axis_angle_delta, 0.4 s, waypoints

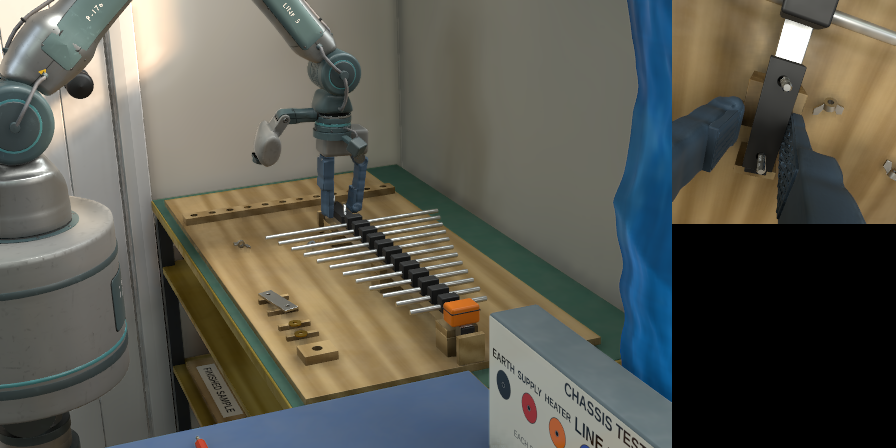R 551 100 73, -7 0 -100, -99 -12 7, 32. Base. Camera 177 -1748 707, 19 92 -33, 97 -22 -5

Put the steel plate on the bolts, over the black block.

position: -2.4 -3.8 3.8; rotation: -0.44 0.89 0.03 0.6; gripper: 4.0
base: 0.0 0.0 0.0
